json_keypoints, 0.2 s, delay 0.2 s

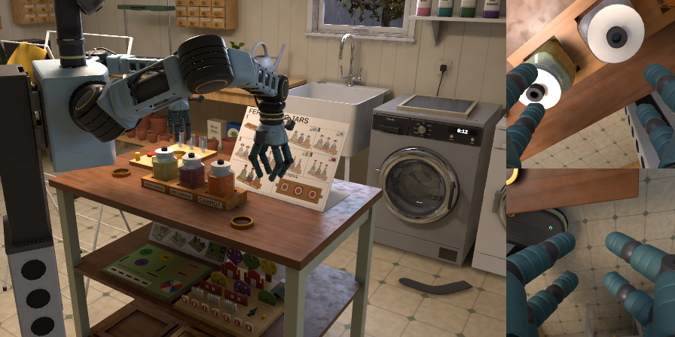R 475 -252 230, 0 0 -100, 39 -92 0, 22, tips 19 -19 131, 19 19 131, -19 19 131, -19 -19 131. L 402 260 215, 2 0 -100, -11 -99 0, 80, tips 19 48 131, 19 -48 131, -19 -48 131, -19 48 131. Base. Camera -111 -1317 678, 42 84 -34, 89 -45 1
{"right": {"points": [474.9, -252.2, 350.5, 466.5, -232.7, 230.5, 482.7, -271.4, 230.4], "thumb": [18.6, -19.1, 131.1], "index": [18.6, 19.1, 131.2], "middle": [-18.6, 18.7, 130.6], "ring": [-18.6, -18.6, 130.8]}, "left": {"points": [400.0, 260.2, 335.5, 396.5, 210.5, 215.3, 407.4, 310.0, 215.6], "thumb": [18.9, 48.2, 131.1], "index": [18.6, -48.1, 131.0], "middle": [-18.6, -47.9, 131.3], "ring": [-18.6, 48.0, 131.3]}, "base": [0.0, 0.0, 0.000]}

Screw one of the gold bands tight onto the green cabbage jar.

{"right": {"points": [474.7, -251.9, 350.5, 466.3, -232.5, 230.5, 482.6, -271.4, 230.5], "thumb": [18.6, -19.9, 130.9], "index": [18.6, 19.4, 130.8], "middle": [-18.6, 18.8, 130.5], "ring": [-18.6, -18.7, 130.7]}, "left": {"points": [346.3, 357.1, 313.6, 360.3, 309.2, 193.6, 333.7, 405.7, 193.7], "thumb": [18.9, 48.3, 131.8], "index": [18.6, -47.9, 131.5], "middle": [-18.6, -48.3, 131.3], "ring": [-18.6, 48.4, 131.2]}, "base": [0.0, 0.1, 0.000]}
